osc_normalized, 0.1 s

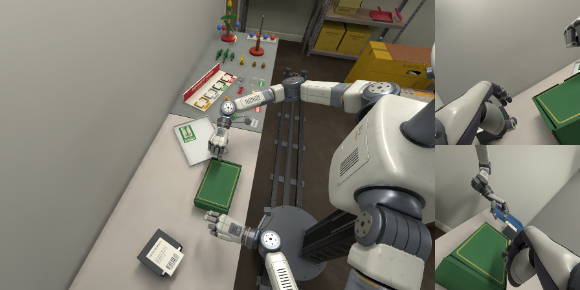R 540 2 132, -6 45 -89, -10 89 45, 0, tips 21 45 80, 18 48 125, 6 44 74, -10 40 66, -22 38 60. L 460 257 122, 67 -7 -74, -75 -9 -66, 33, tips 15 -24 124, 23 -72 125, 6 -72 125, -10 -40 66, -21 -39 60. Base. Camera 372 459 909, 21 -55 -81, -92 -39 2

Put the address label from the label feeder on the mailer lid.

[-0.034, -0.077, -0.008, 0.079, 0.002, 0.002, 1.00, 0.000, 0.000, 0.000, 0.000, 0.000, 0.000, 0.000, 0.000, 0.000, 0.000, 0.000, 0.000, 0.000, 0.000, 0.000, 0.014, 0.095, -0.019, 0.036, -0.039, 0.011, 0.37, 0.000, 0.006, 0.000, 0.000, 0.000, 0.000, 0.000, 0.000, 0.000, 0.000, 0.000, 0.000, 0.000, 0.000, 0.000, 0.000, 0.000, 0.000]
